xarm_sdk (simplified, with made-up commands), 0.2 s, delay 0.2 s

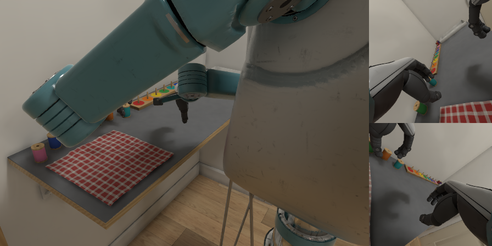R 425 -29 99, 18 -25 -95, 77 -56 29, 40, tips 16 19 124, 21 74 126, 4 74 125. L 579 81 99, 18 -25 -95, -59 75 -31, 40, tips 15 -19 124, 21 -74 125, 4 -75 125. Base. Camera -115 488 461, 64 -61 -47, -68 -73 3
right.set_servo_cartesian([425.0, -29.3, 99.2, 162.9, 5.3, 52.3])
right.set_gripper_position(354)
right.move_thumb(15.5, 19.1, 124.4)
right.move_index(20.9, 74.1, 125.6)
right.move_middle(3.9, 74.2, 125.2)
left.set_servo_cartesian([578.6, 81.5, 99.4, -162.2, -0.4, -142.1])
left.set_gripper_position(355)
left.move_thumb(15.2, -19.3, 124.4)
left.move_index(21.2, -74.1, 125.5)
left.move_middle(4.0, -74.6, 125.3)
base.move(0.0, 0.0, 0.0)

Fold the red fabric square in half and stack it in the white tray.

right.set_servo_cartesian([427.7, -12.8, 101.3, 165.0, 5.4, 57.8])
right.set_gripper_position(357)
right.move_thumb(15.5, 18.9, 124.7)
right.move_index(21.0, 74.0, 125.6)
right.move_middle(3.9, 74.1, 125.2)
left.set_servo_cartesian([566.7, 118.0, 101.6, -164.0, -1.5, -135.0])
left.set_gripper_position(354)
left.move_thumb(15.1, -19.2, 124.5)
left.move_index(21.2, -74.9, 125.0)
left.move_middle(4.1, -74.7, 125.0)
